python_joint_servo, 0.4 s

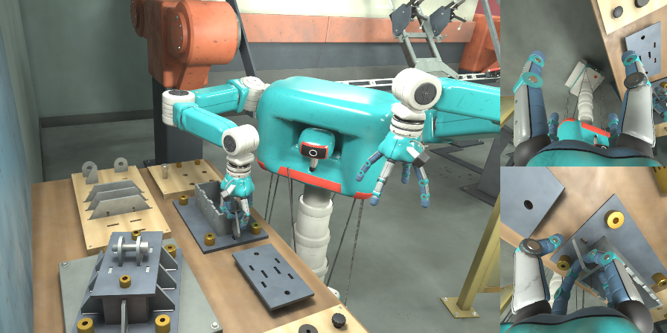R joints 89 34 -73 92 -89 90 18, 457 -65 59, 0 0 -100, -54 -84 0, 76, tips 0 -45 123, 7 0 120, 0 45 123, -8 0 121. L joints 110 76 -80 105 -63 98 40, 420 287 242, 0 0 -100, 98 -22 0, 126, tips 0 73 123, 73 0 123, 0 -73 123, -73 0 123. Torso joints 401. Base. Camera 1209 378 616, -79 -43 -43, -51 86 7
right.servo_j([1.545, 0.591, -1.266, 1.607, -1.550, 1.568, 0.317])
right.gripper.move(0.076)
right.move_thumb(0.000, -0.045, 0.123)
right.move_index(0.007, 0.000, 0.120)
right.move_middle(0.000, 0.045, 0.123)
right.move_ring(-0.008, 0.000, 0.121)
left.servo_j([1.913, 1.335, -1.401, 1.832, -1.107, 1.704, 0.703])
left.gripper.move(0.126)
left.move_thumb(0.000, 0.073, 0.123)
left.move_index(0.073, 0.000, 0.123)
left.move_middle(0.000, -0.073, 0.123)
left.move_ring(-0.073, 0.000, 0.123)
torso.move(0.401)
base.move(0.000, 0.000, 0.000)

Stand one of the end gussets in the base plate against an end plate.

right.servo_j([1.526, 0.614, -1.261, 1.632, -1.558, 1.549, 0.314])
right.move_index(-0.004, 0.000, 0.114)
right.move_ring(0.003, 0.000, 0.115)
